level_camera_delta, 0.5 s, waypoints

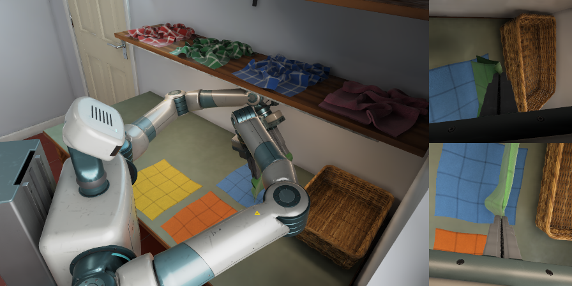R 180 710 806, 27 96 8, 72 -14 -67, 2. L 314 713 955, 52 73 -44, 54 -68 -50, 2. Base. Camera 1647, 2 58 81, 100 -4 0

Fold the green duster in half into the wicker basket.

R560500460490500489498 L560500470500500500498 B500500500
